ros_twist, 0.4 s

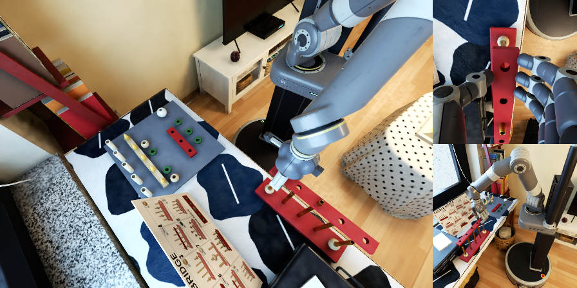R 497 135 230, -3 2 -100, -98 21 3, 32, tips 0 -28 175, 30 26 178, 0 27 178, -30 27 178. Base. Camera 792 99 831, -39 -30 -87, -55 83 -4

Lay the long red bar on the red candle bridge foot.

twist: {linear: {x: 0.000, y: 0.000, z: -0.105}, angular: {x: 0.00, y: 0.00, z: 0.00}}
gripper: {position: 0.017}
thumb: {thumb_x: 0.000, thumb_y: 0.000, thumb_z: 0.000}
index: {index_x: 0.000, index_y: 0.000, index_z: 0.000}
middle: {middle_x: 0.000, middle_y: 0.000, middle_z: 0.000}
ring: {ring_x: 0.000, ring_y: 0.000, ring_z: 0.000}
cmd_vel: {linear: {x: 0.000, y: 0.000}, angular: {z: 0.000}}
